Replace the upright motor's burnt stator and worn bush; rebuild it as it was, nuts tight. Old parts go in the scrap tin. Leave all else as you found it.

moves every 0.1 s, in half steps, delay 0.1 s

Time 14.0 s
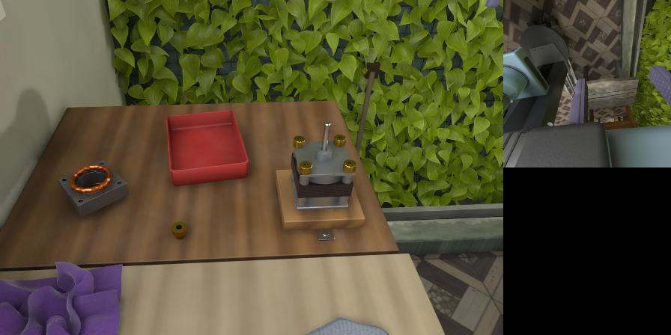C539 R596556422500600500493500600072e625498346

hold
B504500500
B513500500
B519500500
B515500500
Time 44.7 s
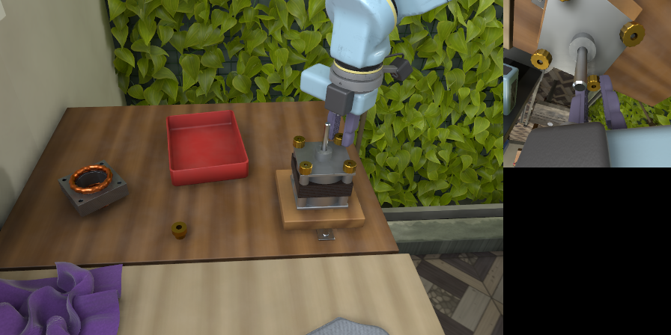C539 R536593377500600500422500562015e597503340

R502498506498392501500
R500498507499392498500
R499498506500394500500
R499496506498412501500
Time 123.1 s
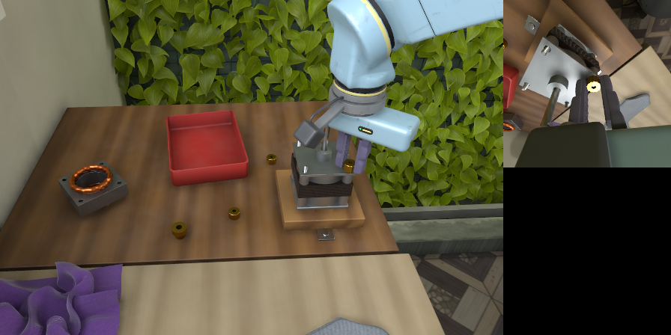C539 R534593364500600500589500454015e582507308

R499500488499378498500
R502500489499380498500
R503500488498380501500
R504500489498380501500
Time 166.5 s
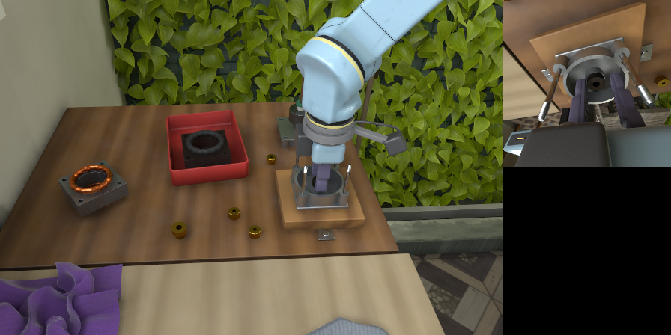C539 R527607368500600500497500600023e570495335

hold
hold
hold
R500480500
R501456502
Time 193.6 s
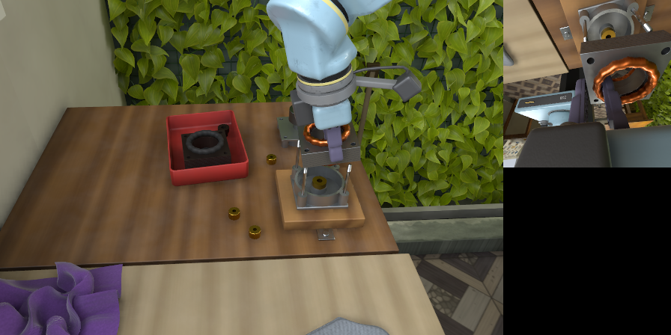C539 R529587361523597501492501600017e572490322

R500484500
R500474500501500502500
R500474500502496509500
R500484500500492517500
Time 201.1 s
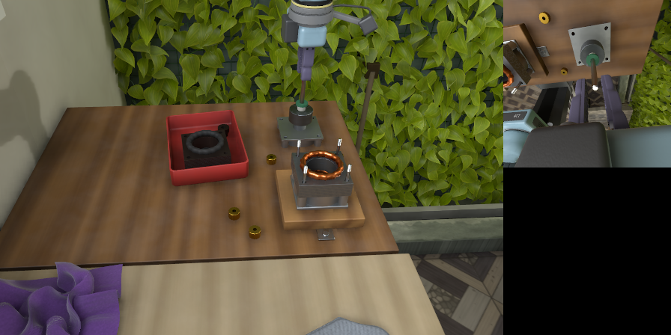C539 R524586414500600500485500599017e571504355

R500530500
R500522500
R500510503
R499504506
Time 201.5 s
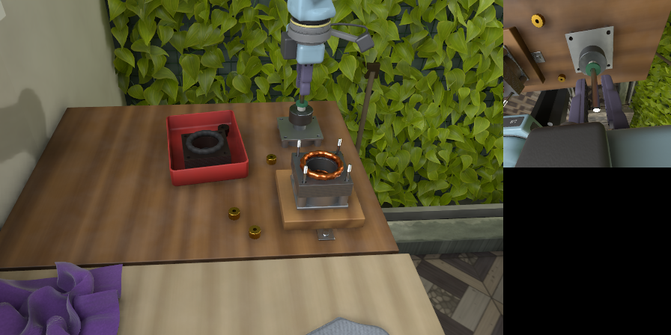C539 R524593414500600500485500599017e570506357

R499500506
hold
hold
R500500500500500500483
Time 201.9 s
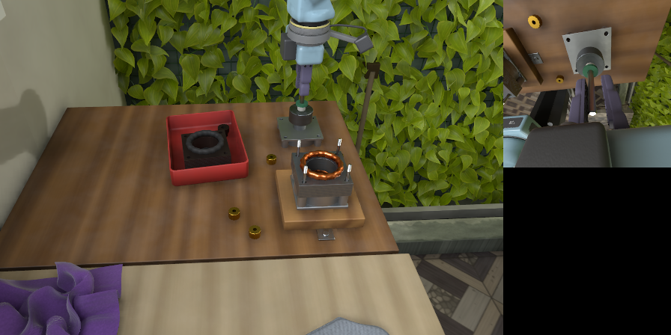C539 R524593415500600500485500599017e570507357

hold
hold
hold
hold
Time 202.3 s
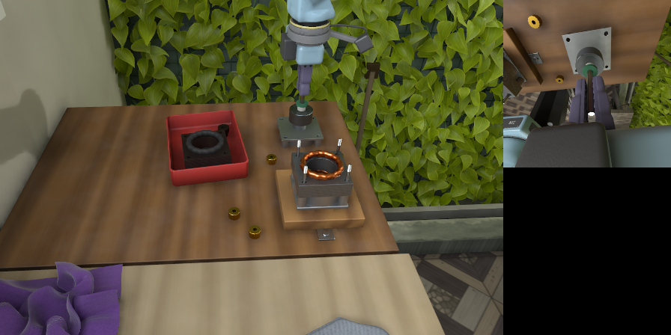C539 R524593415500600500485500599007e570507357

hold
R500478500
R501456494
R502438476
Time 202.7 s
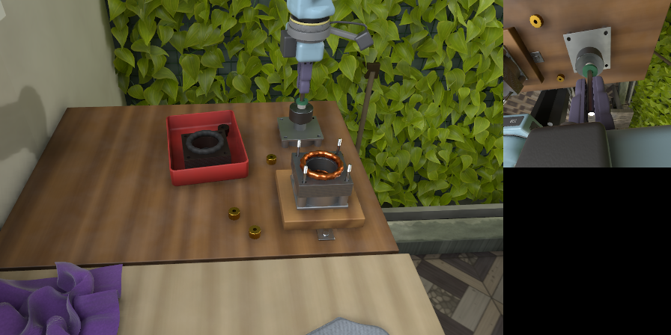C539 R524590415500600500485500599007e570506357

R502430449
R504438419
R507456402
R508470394e524450425
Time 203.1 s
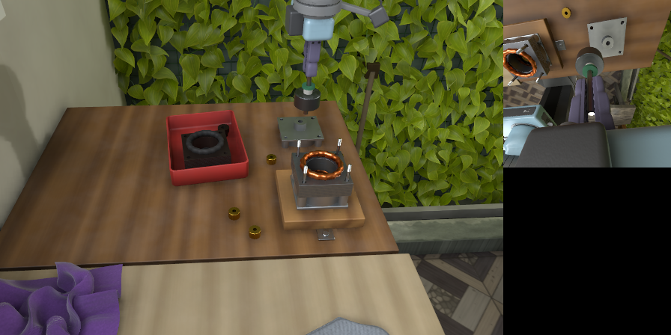C539 R524577402500600500485500599007e575496348

R507474392
R508480394
R507490400
R505510424
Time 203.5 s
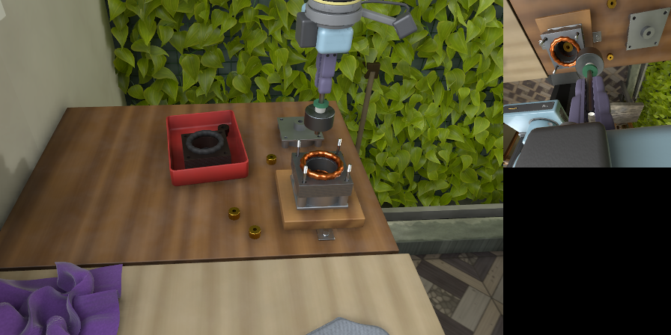C539 R526573379500600500485500599007e581486333

R503528450
R500532477
R501526492
R500516500
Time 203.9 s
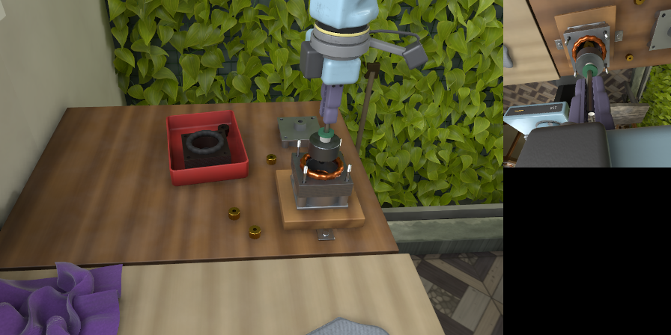C539 R527578369500600500485500599007e582484327

R500506500
R500500500
hold
hold
hold
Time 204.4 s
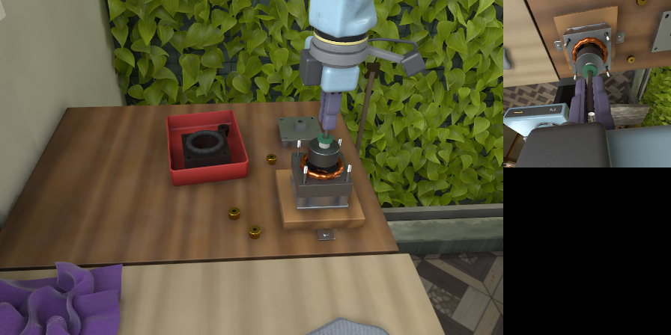C539 R527580369500600500485500599007e581485327

R501500502
R501504502
R501508502
R500508500
R500508500
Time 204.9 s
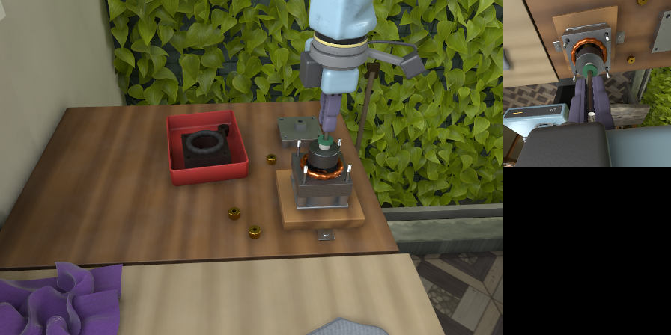C539 R527581369500600500485500599007e581485328

R500508500
R500508500
R500508500
R500508500
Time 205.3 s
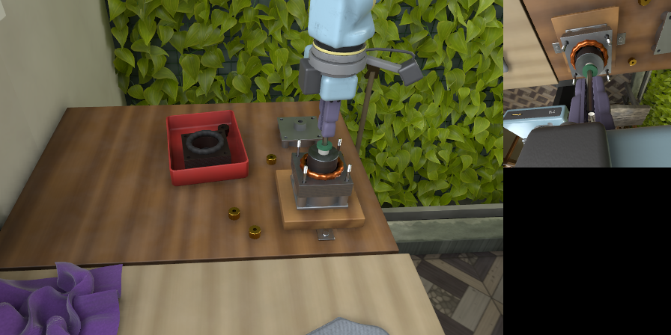C539 R527584369500600500485500599007e580486328

R500508500
R500508500
R500508500
R502508499
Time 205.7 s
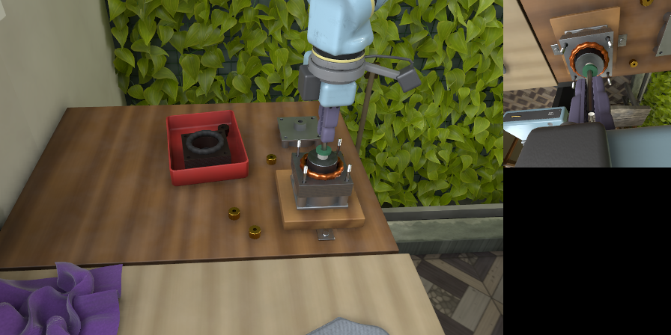C539 R527586369500600500485500599007e579487329

R502510499
R501510502
R500508500
R500508500
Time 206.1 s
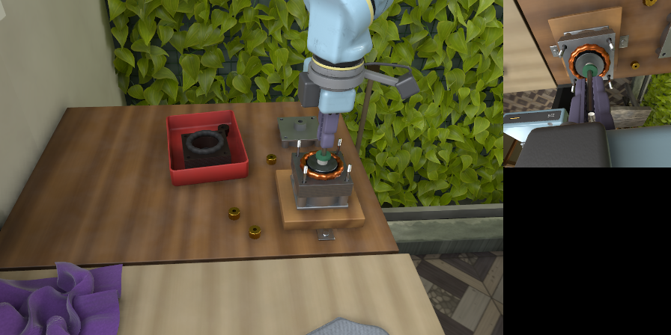C539 R527588369500600500485500599007e578487329

R500508500
R500508500
R500506500
hold
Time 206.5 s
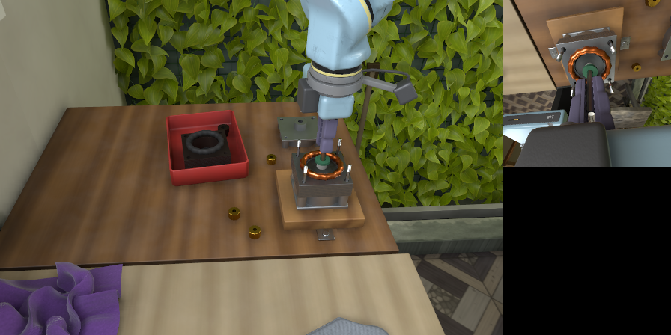C539 R527590369500600500485500599007e577488330

hold
R500504500500500500510
R500504497
R501502494
R501494494
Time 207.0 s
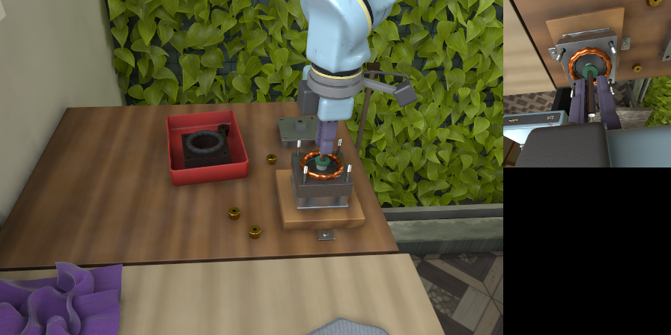C539 R527591369500600500485500599016e576488330

R500480497
R502464499
R500446500
R500438503500500500513
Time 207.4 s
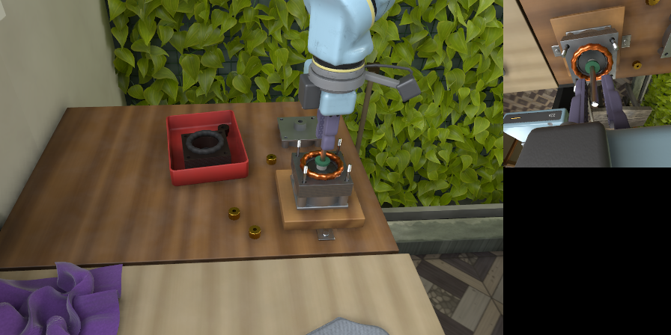C539 R527587368500600500485500599017e579487328

R499446516
R498466534
R494496559
R495522576
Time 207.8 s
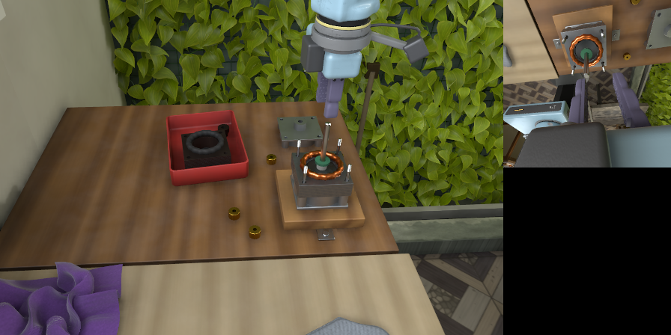C539 R527576372500600500485500599030e583484329

R495538586
R494544589
R494548589e463550558
R494550589
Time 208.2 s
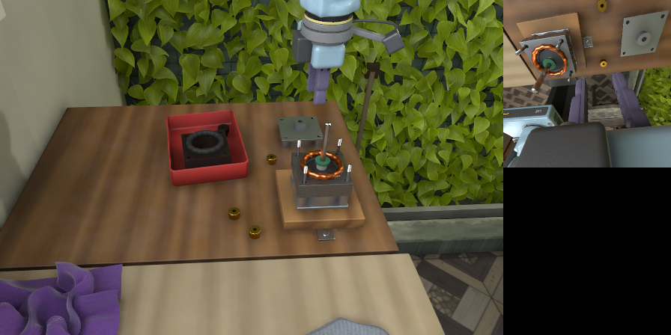C539 R526582390500600500485500599030e576492340

R494554582
R495558574
R497558552
R497554532
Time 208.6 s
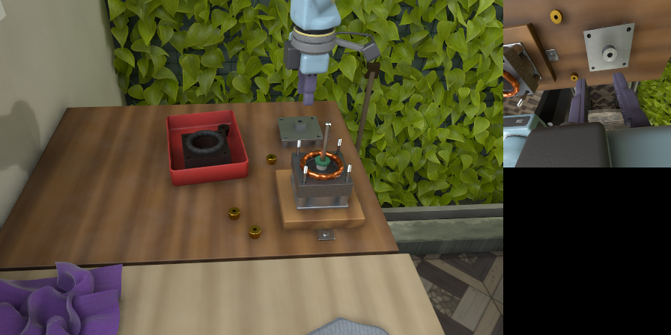C539 R524594408500600500485500599030e570504353

R498542514
R501530504
R502514499
hold
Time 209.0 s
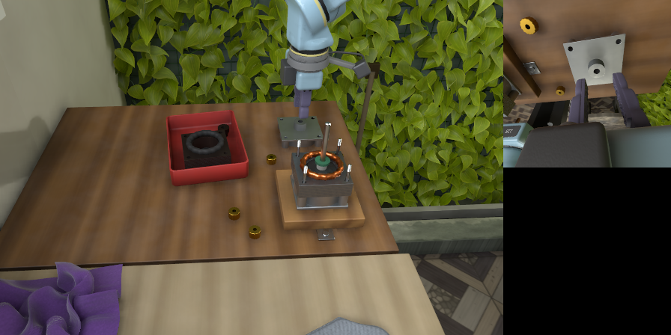C539 R524604412500600500485500599030e567510358

R499500498
hold
R500502500
R500516500
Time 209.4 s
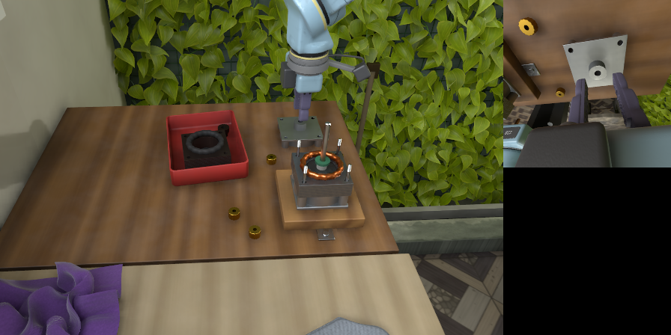C539 R524604412500600500485500599030e567510358

R502530499
R502534499
R500526500
R498514504
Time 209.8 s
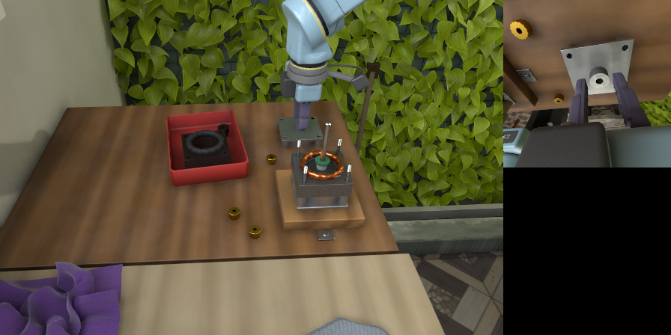C539 R524609412500600500485500599030e566512359

R498504507
R499500506
hold
hold
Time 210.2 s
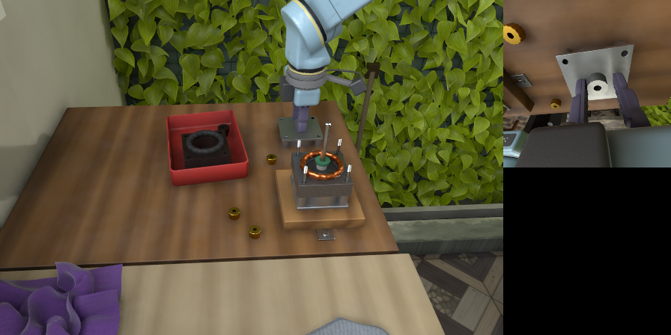C539 R524611413500600500485500599030e565514360

R500500500500500500469
hold
hold
hold
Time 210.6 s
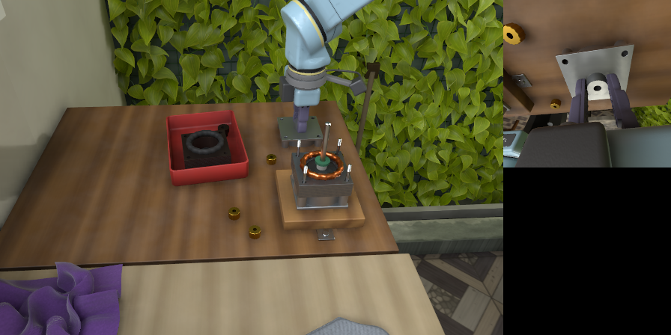C539 R524611413500600500485500599023e565514360

hold
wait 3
R500482497
R501460492
R502438476
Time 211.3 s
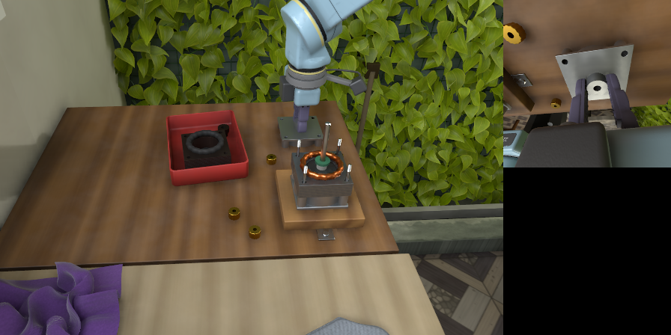C539 R524610413500600500485500599023e566513360

R503426458
R503420440
R504422432
R503426428e525444436
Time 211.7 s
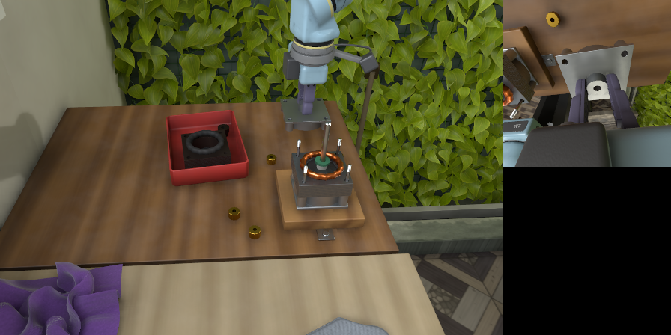C539 R525595404500600500485500599023e570502351

R504426425
R505430424
R506432425
R505436424499502498500
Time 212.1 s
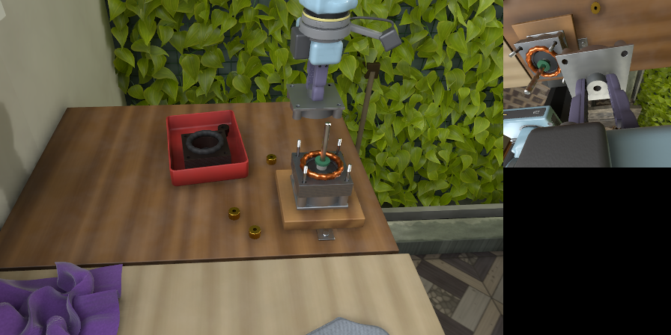C539 R526579388500600500485500599023e577490338

R503446428
R504468435
R502492443500500500500
R501520464
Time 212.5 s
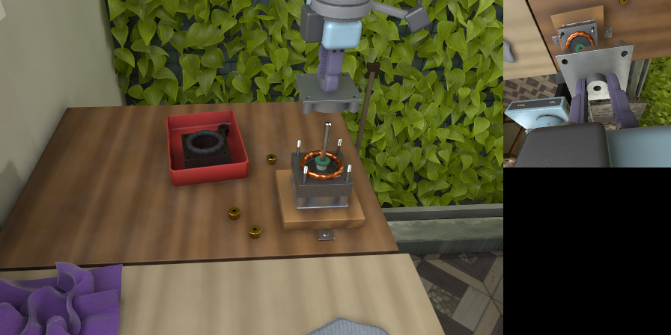C539 R527568372500600500486500599023e585482327

R501538484
R500538497
R500526500
R500512500
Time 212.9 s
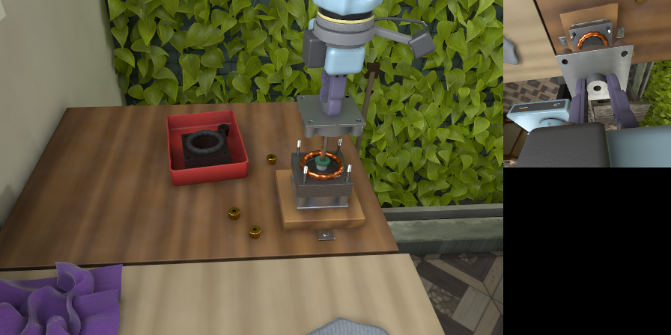C539 R527574367500600500486500599023e584482326

R500506500
hold
hold
hold
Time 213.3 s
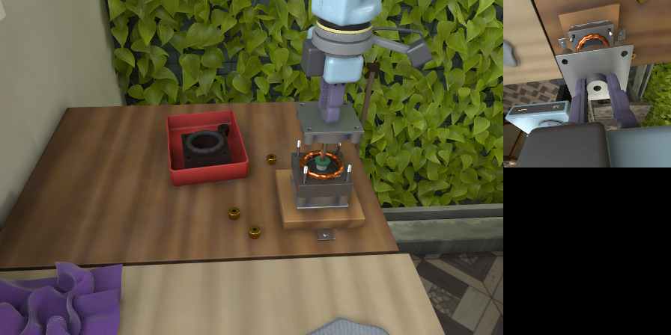C539 R527576367500600500486500599023e583483326

R500500500
R499502498
R500504497
R502508499
R500510500
R500510500
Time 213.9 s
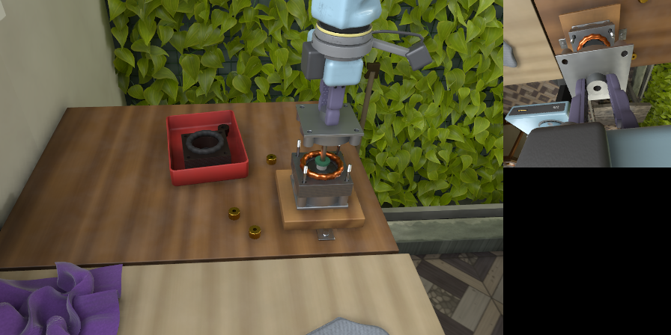C539 R527577367500600500486500599023e583483326

R500510500
R500510500
R500510500
R500510500
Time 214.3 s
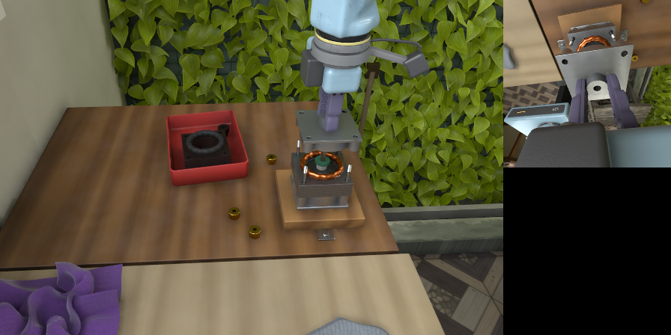C539 R527580367500600500486500599023e582484327

R500510500
R500510500
R500510500
R500510500
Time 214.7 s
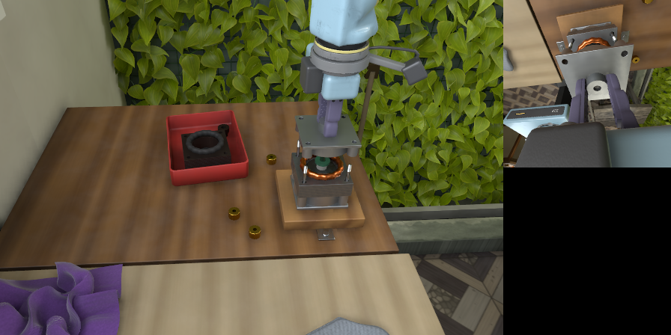C539 R527582367500600500486500599023e581485327

R500510500
R500510500
R500510500
R500510500
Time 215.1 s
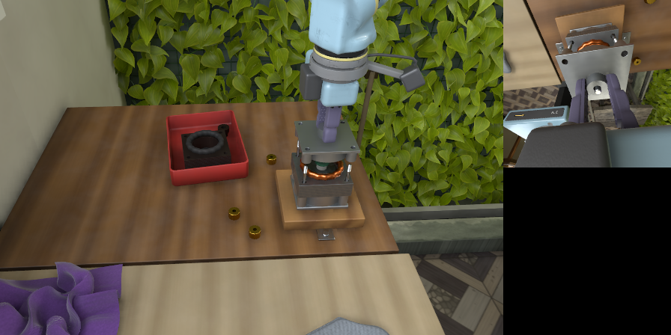C539 R527584367500600500486500599023e580486327

R500510500
R500510500
R500510500
R500510500
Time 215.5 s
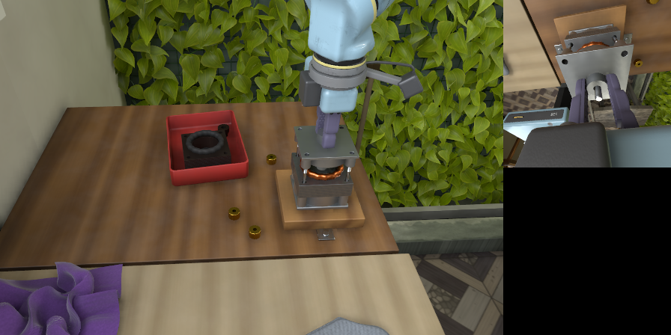C539 R527587367500600500486500599023e579486328

R500510500
R500510500
R500510500
R500510500
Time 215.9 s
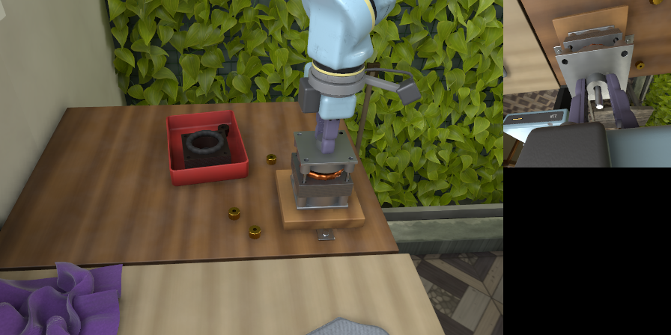C539 R527589367500600500486500599023e578487328

R500510500
R500510500
R500510500
R500510500
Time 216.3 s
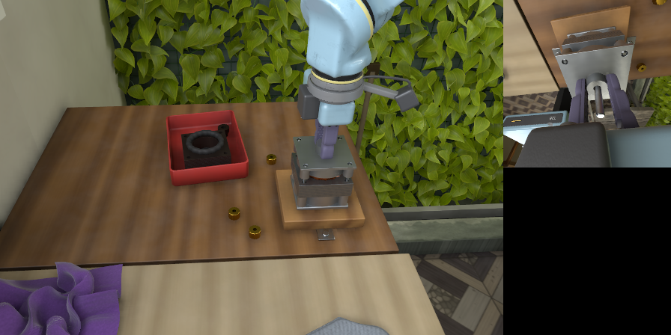C539 R527591367500600500486500599023e576488329

R500510500
R500510500
R500508500
hold
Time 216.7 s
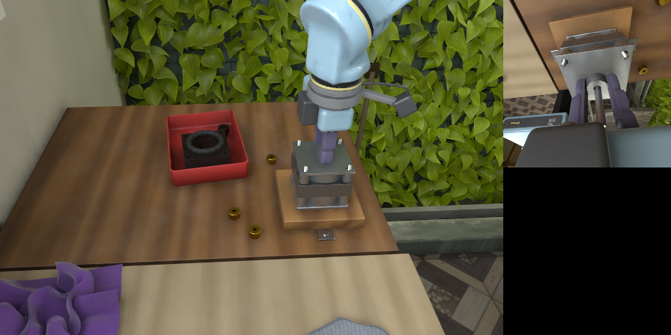C539 R527594367500600500486500599023e575489329

hold
R500502497500500500510
R500502497500500500508
R501502494
R501496494
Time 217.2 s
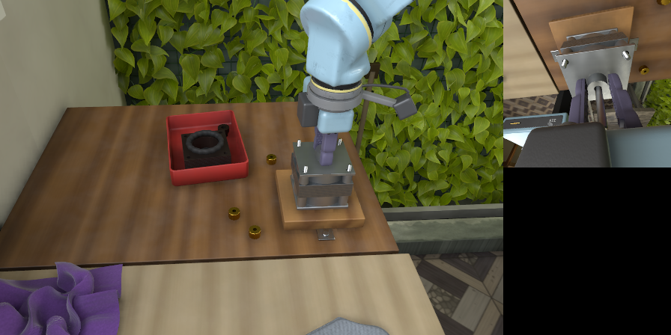C539 R527594367500600500486500599029e575489329

R500480497
R500462500
R500444500e521482482
R500434500e526480481
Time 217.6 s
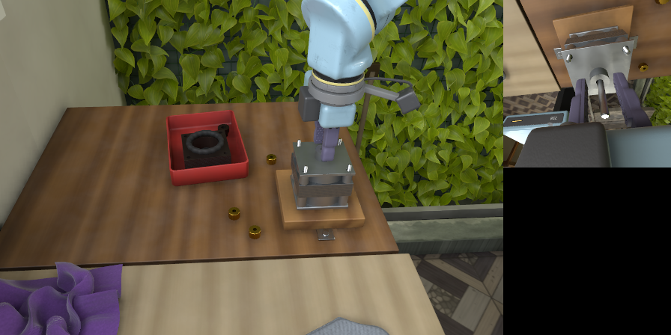C539 R527590366500600500486500599031e577487328

R502438506500496500500e527480492
R509450518500490500495e526484505
R519478538499480498500
R529506558500468500500
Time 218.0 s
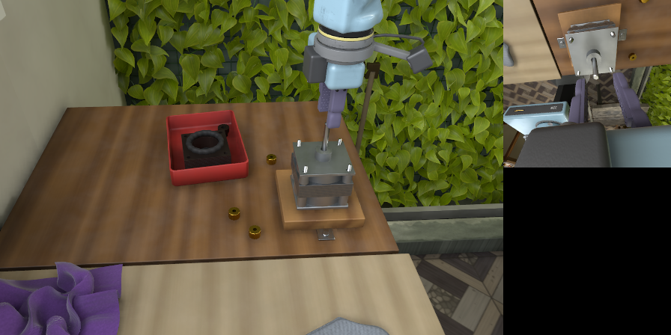C539 R528577368500600500483500599028e583483326

R535530574500462500500
R540544577500460500500
R539556576500460500500
R536564571500464500500
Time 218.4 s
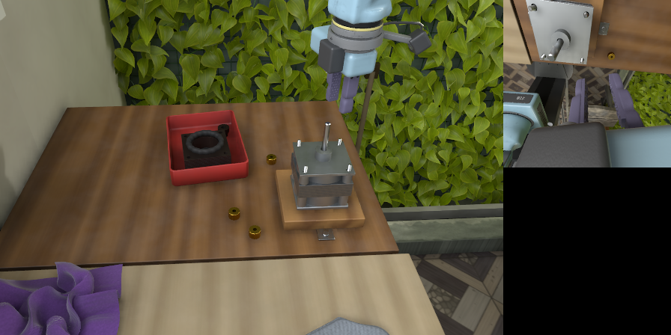C539 R535582383500600500458500591026e584485336

R525576554500472500500
R515586534500482500500
R508580514
R502566503501498502500
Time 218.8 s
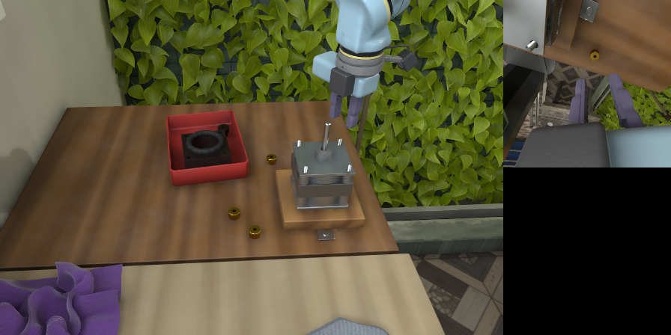C539 R541598394501600500439501579026e581492349

R503548500
R500532500
R499514498
hold
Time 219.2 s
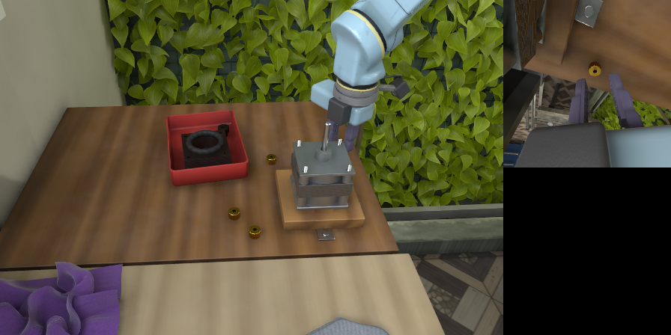C539 R541609395500600500438500579026e577497354

R500500500
hold
R501502502
R501514502
R500526500
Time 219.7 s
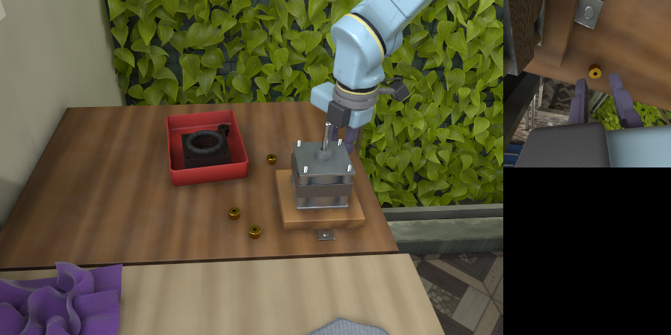C539 R541610395500600500439500579026e577498354

R500530500
R500524500
R498514504
R496504505
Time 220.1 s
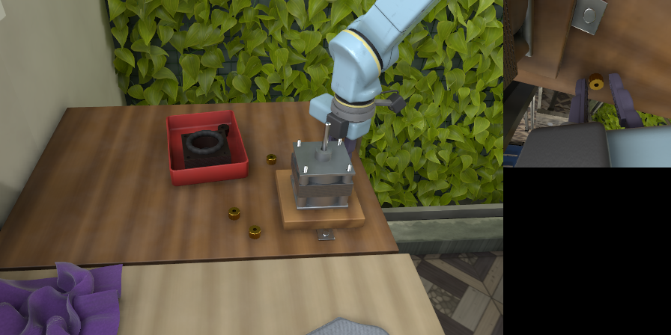C539 R541616395500600500439500579026e575501356

hold
R498498501
R498500501500500500474
hold
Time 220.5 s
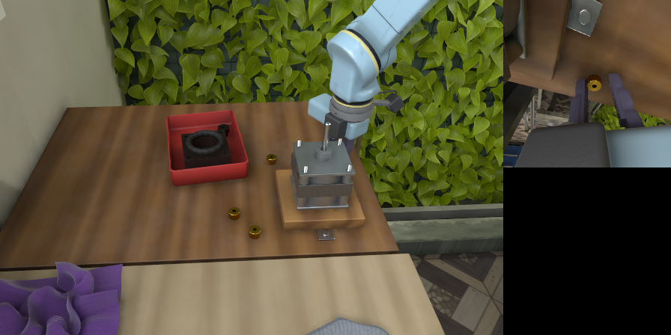C539 R541616396500600500439500579026e574502357

hold
hold
hold
hold
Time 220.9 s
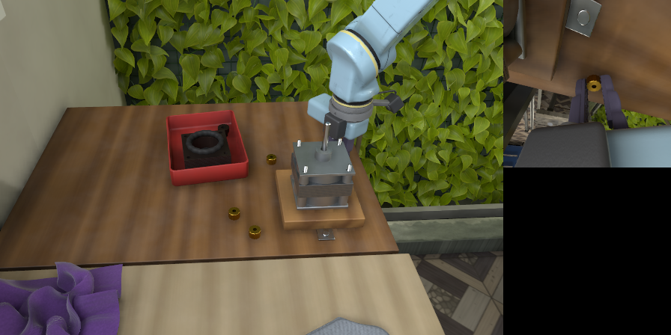C539 R541616396500600500439500579016e574502357

R500478497500496500500
R499456496500488500500
R495436486500462500500e526464478
R492428479500434500500e535458476
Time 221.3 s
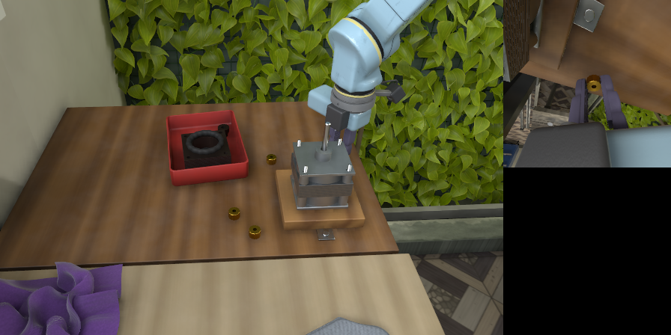C539 R541610395500600500433500574016e576499355

R490424470500410500500
R489426466499394498500
R487430462499390498500
R487434462498390501500
